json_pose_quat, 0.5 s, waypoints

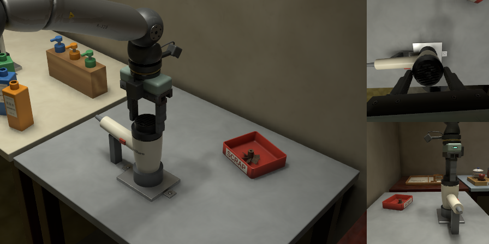R 543 86 174, 0 0 -100, 6 -100 0, 68. Camera -128 -620 804, 63 56 -55, 67 -74 2
{"arm": {"position": [0.543, 0.086, 0.174], "rotation": [0.000, 1.000, 0.029, 0.000], "gripper": 0.068}}

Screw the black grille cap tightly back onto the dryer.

{"arm": {"rotation": [0.000, 0.968, 0.252, 0.000]}}
